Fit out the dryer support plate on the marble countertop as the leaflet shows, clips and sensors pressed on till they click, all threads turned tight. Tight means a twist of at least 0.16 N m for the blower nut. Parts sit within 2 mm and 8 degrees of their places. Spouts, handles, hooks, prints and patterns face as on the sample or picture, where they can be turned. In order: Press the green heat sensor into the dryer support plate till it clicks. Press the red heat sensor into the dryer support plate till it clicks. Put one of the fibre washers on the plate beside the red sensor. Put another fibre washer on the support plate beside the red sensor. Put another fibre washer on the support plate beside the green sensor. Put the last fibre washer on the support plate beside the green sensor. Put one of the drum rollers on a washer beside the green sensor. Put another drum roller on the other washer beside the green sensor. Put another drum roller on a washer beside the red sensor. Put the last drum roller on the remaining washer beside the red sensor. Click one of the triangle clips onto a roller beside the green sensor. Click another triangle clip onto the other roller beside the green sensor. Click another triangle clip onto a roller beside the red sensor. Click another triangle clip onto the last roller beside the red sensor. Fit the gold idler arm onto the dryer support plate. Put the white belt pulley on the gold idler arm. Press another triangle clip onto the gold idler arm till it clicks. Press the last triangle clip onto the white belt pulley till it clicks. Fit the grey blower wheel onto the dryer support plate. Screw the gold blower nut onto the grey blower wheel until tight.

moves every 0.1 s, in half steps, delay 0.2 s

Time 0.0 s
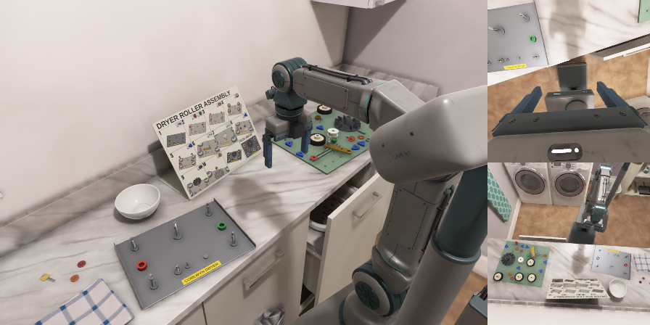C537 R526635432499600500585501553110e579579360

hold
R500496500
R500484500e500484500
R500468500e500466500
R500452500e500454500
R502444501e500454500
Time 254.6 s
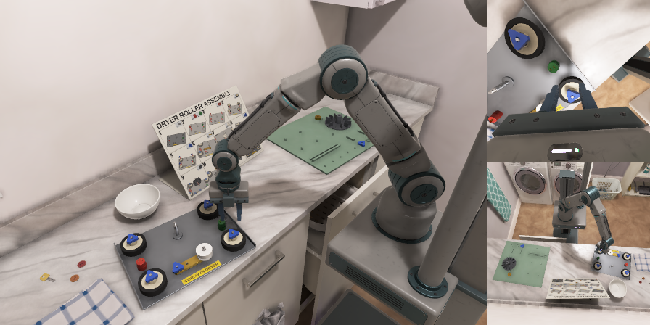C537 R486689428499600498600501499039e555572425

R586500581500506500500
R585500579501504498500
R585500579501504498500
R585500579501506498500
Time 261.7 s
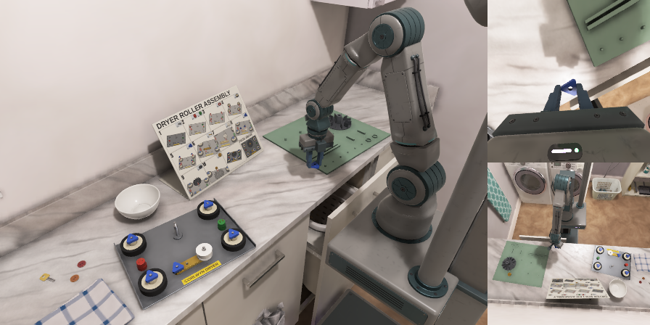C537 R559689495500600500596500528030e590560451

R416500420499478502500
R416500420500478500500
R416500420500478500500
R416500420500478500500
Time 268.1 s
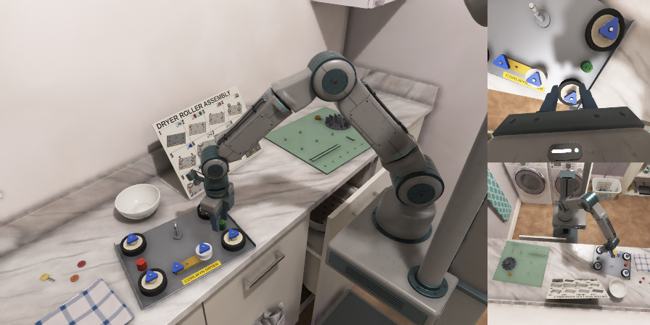C537 R480689425498600501544500590040e549577430

R568500593e545476545
R567500594502502501500
R567500594
R568500593
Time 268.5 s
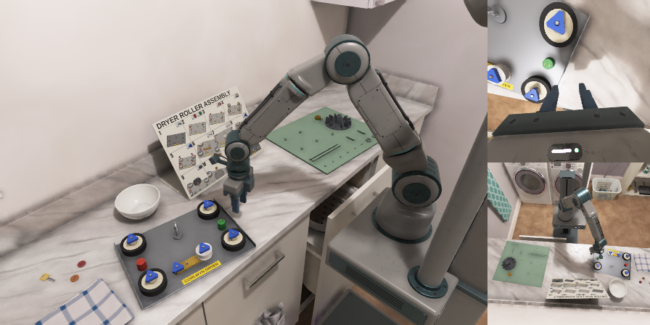C537 R494689444497600501544500590040e559571439

R567500594501500503500
R567500594
R568500593502502501500
R568500593
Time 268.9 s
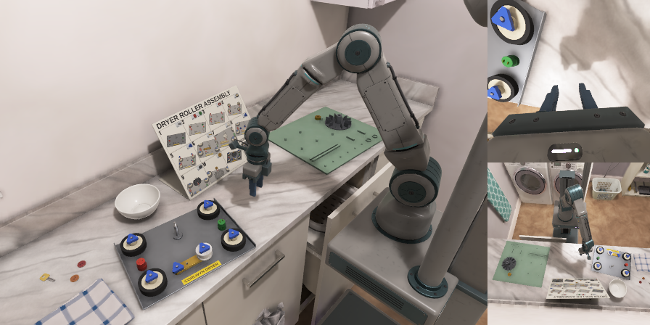C537 R507689463496600502545500589040e568567446

R568500593
R568500593499500502500
R565500594501502503500
R565500594
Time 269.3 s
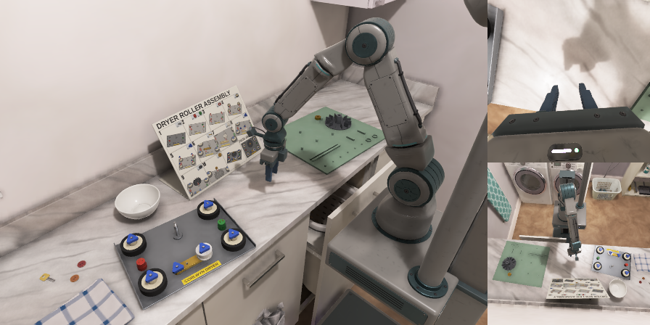C537 R521689482495600503546500589040e576565452

R566500592
R568500593502500501500
R567500594
R567500594501502503500
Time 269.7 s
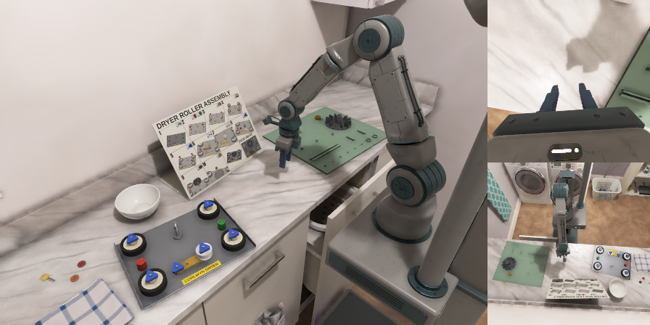C537 R534689501494600503546500589040e583565460

R565500594
R568500593
R568500593502502501500
R567498594
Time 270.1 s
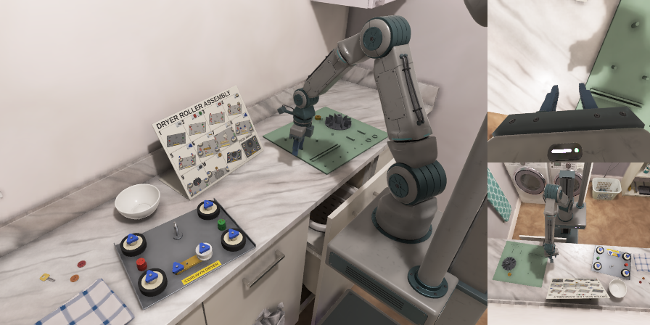C537 R548689521493600504547500588040e590567468

R565498594
R565500594502500501500
R568500593
R568500593501502503500
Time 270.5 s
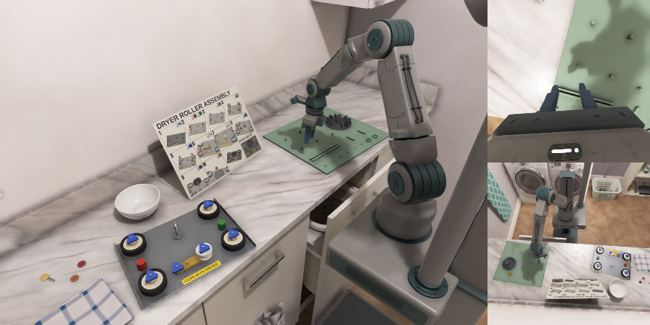C537 R562688540492600504548500588040e597571477

R567500594
R565500594
R565500594502500501500
R565500594504502502500e539550549
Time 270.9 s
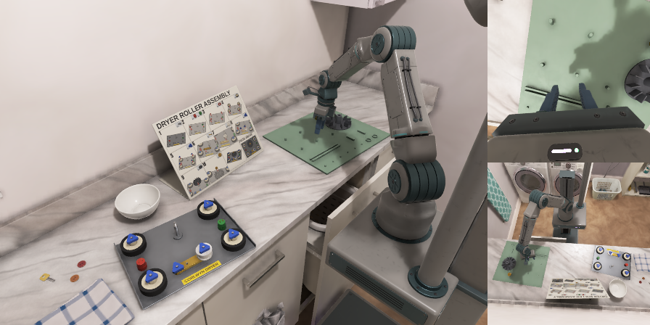C537 R576689559491599505548500587040e604578487

R567500594
R567500594
R565500594501500503500
R565500594501502503500
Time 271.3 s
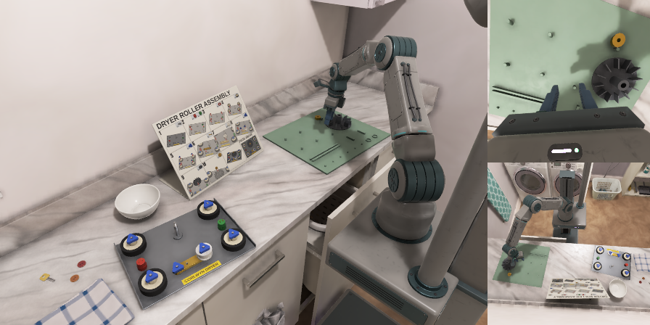C537 R589688578490599506549500587040e611588497

R564500591
R551506572
R533512548
R517514525
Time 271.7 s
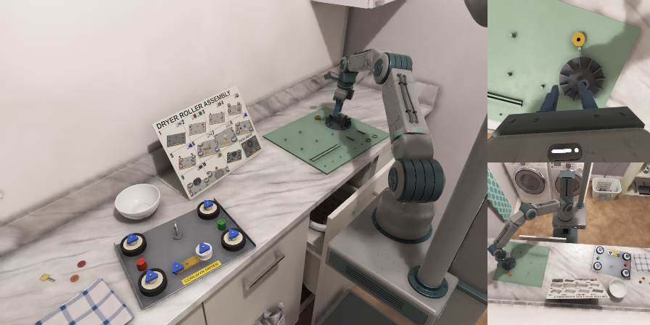C537 R602689597488599506550501587040e616604507

R506512511
R501508503502500501500
hold
hold
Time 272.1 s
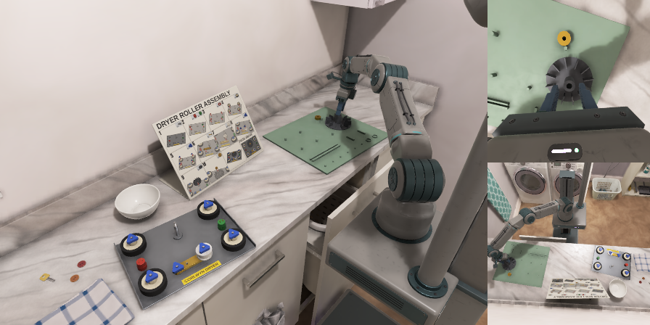C537 R606691601488599506550500587040e617614511

hold
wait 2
R499510502
R501522503
R501530503
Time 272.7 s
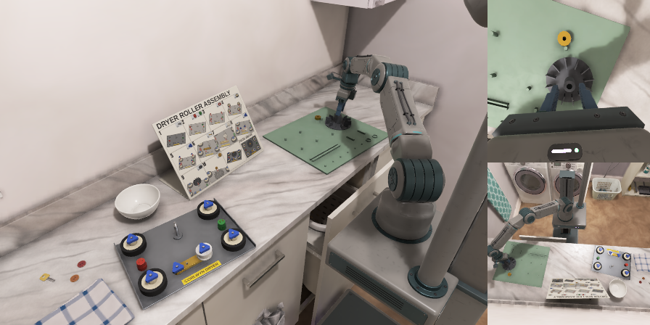C537 R606692601488599507550500587040e618614511

R502526501
R500518500
R500512500
hold
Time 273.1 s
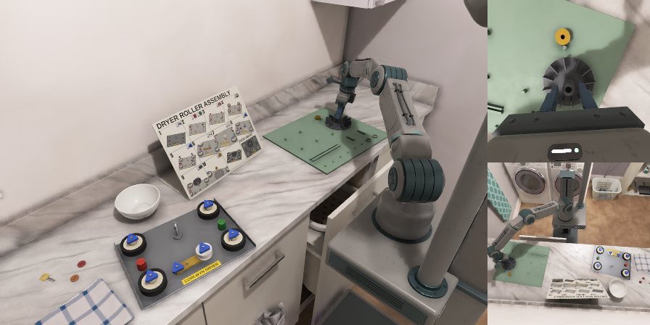C537 R606697602488599507550500587040e618617512

hold
R500500500500500500460
hold
hold
